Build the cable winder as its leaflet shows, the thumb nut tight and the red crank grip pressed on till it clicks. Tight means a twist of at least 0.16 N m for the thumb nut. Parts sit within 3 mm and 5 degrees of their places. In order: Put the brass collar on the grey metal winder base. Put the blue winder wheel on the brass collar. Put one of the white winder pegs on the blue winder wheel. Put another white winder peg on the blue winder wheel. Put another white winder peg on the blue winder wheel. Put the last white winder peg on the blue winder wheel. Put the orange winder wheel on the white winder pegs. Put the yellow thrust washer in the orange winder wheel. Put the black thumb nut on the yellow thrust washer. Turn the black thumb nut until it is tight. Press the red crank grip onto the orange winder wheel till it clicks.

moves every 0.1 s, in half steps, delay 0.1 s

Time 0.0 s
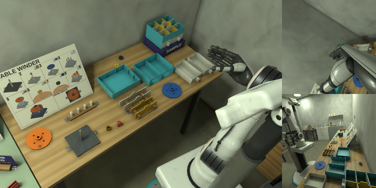C550 R595688469402490517516513598136t521485675i530648677m506649678r482650673l460647646e598626370

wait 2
Ri501500500m501500500r500485502l500497502
Ri503500500m502500500r501441491l502469509
Rm503500500r502417458l509424494
Ri502501500r503433425l510416454
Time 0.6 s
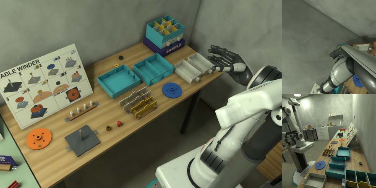C550 R595688469402490517516513598136t521485675i533648677m508649678r483585658l464605654e598626370

Rr502472437l506450436
Rr501496469l501488453
Rr501500493l500502480
Rr500500497l501501494
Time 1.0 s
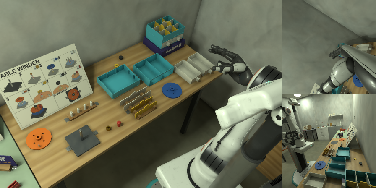C550 R595688469402490517516513598136t521484675i533648677m509649678r485557596l469554590e598626370

Rl501500497 B504498500
Rl501500498 B516492500
B530485500
R498502508 B541479501
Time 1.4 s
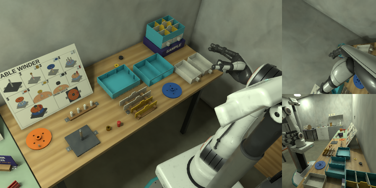C550 R595687476402490518516513598136t521484675i533648677m509649678r486557594l470555585e598626377

B546476501
B544477501
B538480500
B527486500
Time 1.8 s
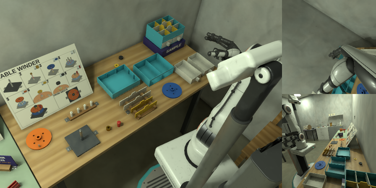C550 R594688496402490517516513598136t521484675i533648677m509649678r486557594l470555585e598626394

B512494500
hold
hold
hold
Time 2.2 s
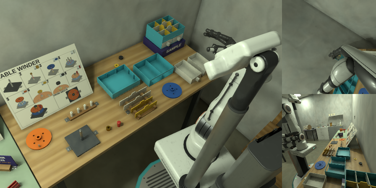C550 R594687501402490517516513598136t521484675i533648677m509649678r486557594l470555585e598626402

hold
hold
hold
R490500500500496498500t500502501i501497501m500498500
R476504499503492494500t500507502i501492501m500492500
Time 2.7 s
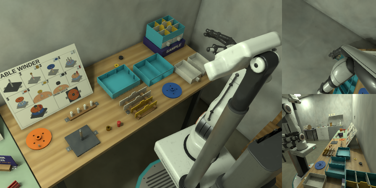C550 R594688501402490517516513598136t521484675i533648677m509649678r486557594l470555585e598626402

R455508500504488489500t500513501i500488500m500488500
R437510498507482483500t500513501i500493499m500488500
R418514494510476478500i500497498m500488500
R402520491513470474500i500495499m500488500
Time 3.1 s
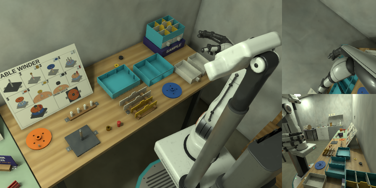C550 R583690500400499505505507600114t521499679i534634678m509635678r486557594l470555585e596626402

R389522483516464470500t500503498i500489500m500488500
R381524475521460467500t500508499i500489500m500488500
R379528464525456466500t500510500i500489500m500488500
R384528457526456468500t500512500i500489500m500488500
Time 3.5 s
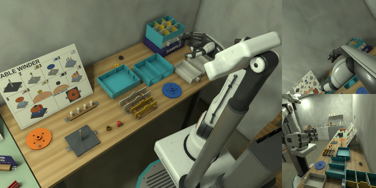C550 R562696495403519482481497598097t522504677i534624678m509621678r486557594l470555585e593625403

R395526453528458473500t500511500i500489500m500488500
R400526450532456473500t500510500i500488500m500489500
R406526447533456476500t500510500i500489500m500495500
R413526445532456480500t500510500i500495500m500497500
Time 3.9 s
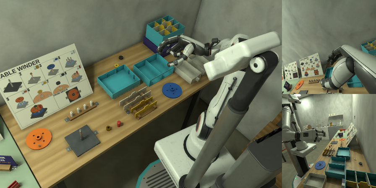C550 R538704483421546458447485583068t521518677i533610678m509605678r486557594l470555585e589625401

R422524442532456482500t500499500
R426522439534456484500t500506499i500495499m500495499r500501499l500501498
R431520438535454486500t500502500i500498500m500499500r500501500l500501500
R432520438537454489500t500505500m500501500r500500501
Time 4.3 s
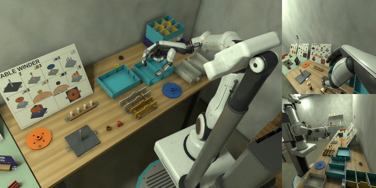C550 R521711470446567449420477555056t521525677i533603678m509601678r486557593l470555584e586625399

R440518442536454491500t500505500i500498500m500499500r500500501l501500500
R445518438536454493500t501514498i499493499m500494499r500500496l501500497
R447516439535454497500t500502500i500499500m501500500r501500500l500499500
R451514440535452499500t499497500i500503500m500503500r500500501
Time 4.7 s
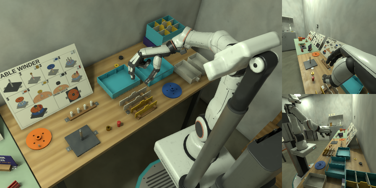C550 R507717455473586457404475511039t522537676i533597678m509598677r486557592l470556583e585624396

R454512440535452499500
R454510440535454501500
R456508441534452504500
R460506443533452506500
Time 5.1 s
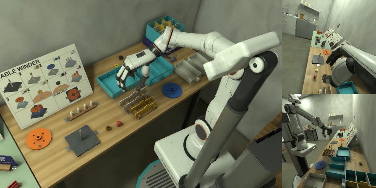C550 R499720443486595472406478474049t521531676i533601678m509602677r486557593l469555585e585624394

R460502441533452506500
R460500441531452508500
R464500444529454510500
R469498449525458509500
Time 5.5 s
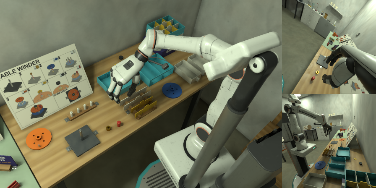C550 R490722432489599493424487437049t521531676i533602678m509602677r486557593l469555585e585624392

R475496459521466508500
R482496468515474509500
R488496477509482506500
R492496486504488503500
